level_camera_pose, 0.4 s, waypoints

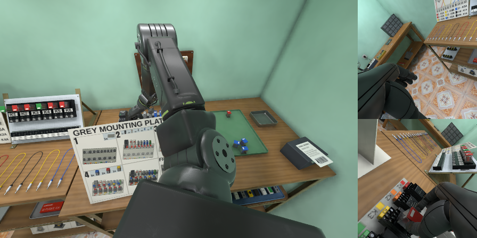R -221 523 522, -1 100 1, -99 -1 -16, 8, tips 13 25 104, 13 53 105, 6 38 52, -8 36 47, -18 35 43. L -505 245 -214, 0 100 0, 97 0 -26, 81, tips 13 10 103, 18 -89 104, 3 -90 105, -11 -90 102, -24 -88 86. Base. Head -75 43. Camera 1405, 0 68 73, 100 0 0
R445631380499600501401499484008t500500500i500500500m500500500r500500500l500500500 L374561196500600500597500474081t500500500i500500500m500500500r500500500l500500500 B500500500 E500500

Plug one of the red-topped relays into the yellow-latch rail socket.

R445632380500600501401500483000t501520493i503481492r500499500
